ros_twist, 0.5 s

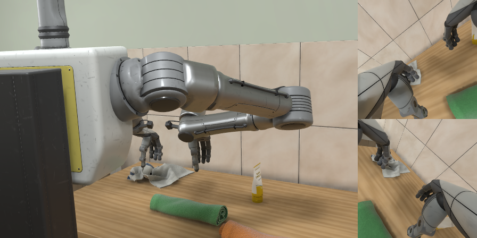R 607 -139 163, 0 0 -100, 100 10 0, 78, tips 11 4 133, 24 98 135, 6 98 135, -11 98 132. L 609 44 163, 0 0 -100, -99 12 0, 78, tips 11 -4 134, 25 -98 135, 6 -98 135, -11 -98 131. Base. Camera -684 -566 592, 92 35 -19, 35 -94 -5

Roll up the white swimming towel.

right_twist: {linear: {x: 0.000, y: 0.000, z: 0.000}, angular: {x: 0.00, y: 0.00, z: 0.00}}
right_gripper: {position: 0.078}
right_thumb: {thumb_x: 0.000, thumb_y: 0.000, thumb_z: 0.000}
right_index: {index_x: 0.000, index_y: 0.000, index_z: 0.000}
right_middle: {middle_x: 0.000, middle_y: 0.000, middle_z: 0.000}
right_ring: {ring_x: 0.000, ring_y: 0.000, ring_z: 0.000}
left_twist: {linear: {x: 0.000, y: 0.000, z: 0.000}, angular: {x: 0.00, y: 0.00, z: 0.00}}
left_gripper: {position: 0.078}
left_thumb: {thumb_x: 0.000, thumb_y: 0.000, thumb_z: 0.000}
left_index: {index_x: 0.000, index_y: 0.000, index_z: 0.000}
left_middle: {middle_x: 0.000, middle_y: 0.000, middle_z: 0.000}
left_ring: {ring_x: 0.000, ring_y: 0.000, ring_z: 0.000}
cmd_vel: {linear: {x: 0.193, y: -0.073}, angular: {z: 0.547}}
